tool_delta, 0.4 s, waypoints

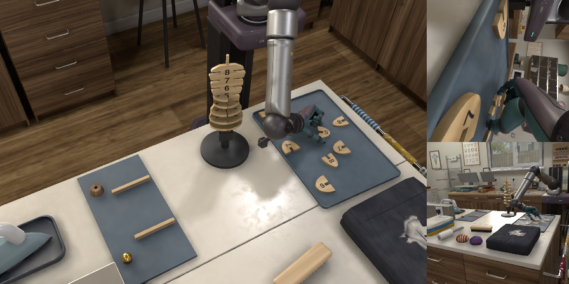R 353 1054 971, 81 59 -3, 4 -1 100, 41, tips 15 8 125, 15 85 126, 7 44 72, -10 40 63, -21 39 56. Base. Camera 1950, 1 75 66, 100 -1 0

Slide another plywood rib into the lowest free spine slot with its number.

R492500494500500500499t500500500i500501500m500500503r500500503l501500503
